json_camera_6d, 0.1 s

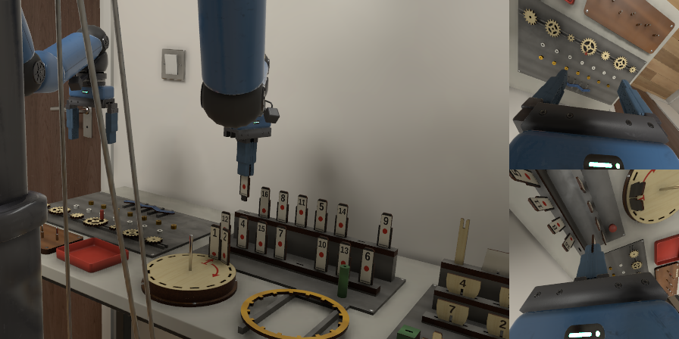R -19 0 1185, -6 97 23, -73 12 -67, 3. L -391 -80 1313, -6 97 22, -95 -12 29, 94. Base. Camera 455, 6 -97 -22
{"right": {"position": [-0.019, 0.000, 1.185], "rotation": [0.678, 0.205, -0.706, -0.733, 0.115, -0.670], "gripper": 0.003}, "left": {"position": [-0.391, -0.080, 1.313], "rotation": [-0.305, 0.191, -0.933, -0.951, -0.118, 0.287], "gripper": 0.094}, "base": [0.000, 0.000, 0.000]}

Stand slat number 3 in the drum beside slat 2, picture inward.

{"right": {"position": [-0.026, 0.014, 1.126], "rotation": [0.524, 0.213, -0.824, -0.850, 0.073, -0.522], "gripper": 0.000}, "left": {"position": [-0.391, -0.080, 1.313], "rotation": [-0.305, 0.192, -0.933, -0.951, -0.119, 0.287], "gripper": 0.094}, "base": [0.000, 0.000, 0.000]}
